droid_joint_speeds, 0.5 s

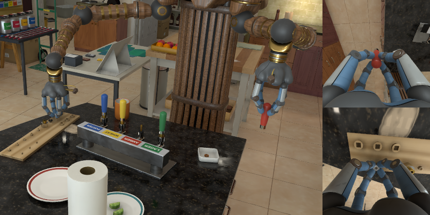R joints 59 85 -112 79 -91 67 -126, 719 -502 39, 0 0 -100, 84 -55 0, 14, tips 0 -17 178, 17 0 178, 0 17 178, -17 0 178. L joints 53 92 -77 65 86 -102 150, 795 527 361, 0 0 -100, 74 -68 0, 23, tips 0 22 178, 21 1 179, 0 -20 178, -21 0 178. Torso joints 481. Base. Camera 2074 653 860, -85 -36 -40, -42 90 8

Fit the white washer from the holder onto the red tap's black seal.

[0.07, 0.22, 0.13, 0.17, 0.15, 0.16, -0.03, 1.00, 0.000, 0.000, 0.000, 0.000, 0.000, 0.000, 0.000, 0.000, 0.000, 0.000, 0.000, 0.000, 0.00, 0.00, 0.00, 0.00, 0.00, 0.00, 0.00, 0.96, 0.000, 0.000, 0.000, 0.000, 0.000, 0.000, 0.000, 0.000, 0.000, 0.000, 0.000, 0.000, 0.000, 0.000, 0.000, 0.000]
